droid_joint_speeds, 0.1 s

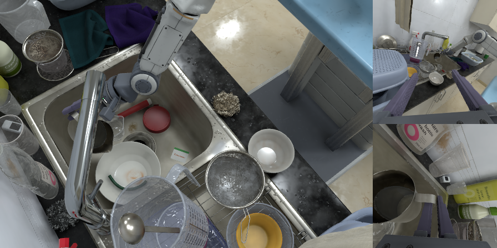R joints 1 66 80 43 -31 95, 976 -285 47, 78 -37 -50, 16 -65 74, 10. L joints 88 15 136 47 93 44, 464 317 294, 71 -65 -27, -55 -75 37, 80. Torso joints 691. Camera 944 184 825, -23 -32 -92, -82 57 1

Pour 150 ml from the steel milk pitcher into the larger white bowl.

[0.00, 0.00, 0.00, 0.00, 0.00, 0.00, 1.00, 0.00, 0.00, 0.00, 0.00, 0.00, 0.00, 0.00, 0.000]
